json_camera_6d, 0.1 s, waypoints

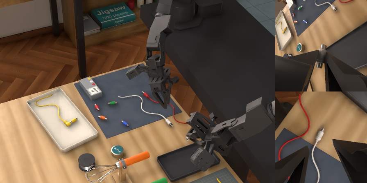R 93 39 1520, 18 92 35, -27 38 -88, 36. L 151 131 1310, -51 17 85, 70 65 29, 10. Camera 1876, 3 -74 -67
{"right": {"position": [0.093, 0.039, 1.520], "rotation": [0.948, -0.065, -0.313, -0.265, 0.384, -0.884], "gripper": 0.036}, "left": {"position": [0.151, 0.131, 1.310], "rotation": [0.499, -0.743, 0.446, 0.704, 0.648, 0.292], "gripper": 0.010}}

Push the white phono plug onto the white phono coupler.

{"right": {"position": [0.095, 0.047, 1.520], "rotation": [0.826, 0.012, -0.563, -0.524, 0.382, -0.761], "gripper": 0.036}, "left": {"position": [0.151, 0.131, 1.311], "rotation": [0.500, -0.743, 0.445, 0.704, 0.648, 0.290], "gripper": 0.006}}
